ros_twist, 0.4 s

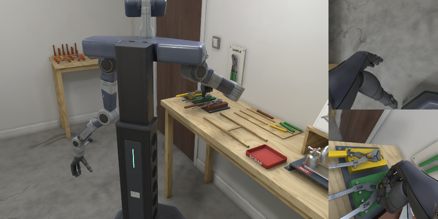R 619 -186 896, 4 0 -100, 100 -5 4, 3, tips 17 33 106, 18 58 108, 7 45 63, -10 42 56, -22 41 51. L 107 468 496, -9 -47 -88, -15 -87 48, 96, tips 15 12 123, 21 -106 124, 4 -106 125, -13 -107 122, -28 -104 102. Base. Camera -1187 -453 1612, 87 26 -41, 29 -96 0

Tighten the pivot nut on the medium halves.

right_twist: {linear: {x: -0.006, y: -0.001, z: -0.002}, angular: {x: -0.02, y: -0.02, z: -2.04}}
right_gripper: {position: 0.000}
right_thumb: {thumb_x: 0.000, thumb_y: 0.000, thumb_z: 0.000}
right_index: {index_x: 0.000, index_y: 0.000, index_z: 0.000}
right_middle: {middle_x: 0.000, middle_y: 0.000, middle_z: 0.000}
right_ring: {ring_x: 0.000, ring_y: 0.000, ring_z: 0.000}
right_little: {little_x: 0.000, little_y: 0.000, little_z: 0.000}
left_twist: {linear: {x: 0.000, y: 0.000, z: 0.000}, angular: {x: 0.00, y: 0.00, z: 0.00}}
left_gripper: {position: 0.096}
left_thumb: {thumb_x: 0.000, thumb_y: 0.000, thumb_z: 0.000}
left_index: {index_x: 0.000, index_y: 0.000, index_z: 0.000}
left_middle: {middle_x: 0.000, middle_y: 0.000, middle_z: 0.000}
left_ring: {ring_x: 0.000, ring_y: 0.000, ring_z: 0.000}
left_little: {little_x: 0.000, little_y: 0.000, little_z: 0.000}
cmd_vel: {linear: {x: 0.000, y: 0.000}, angular: {z: 0.000}}
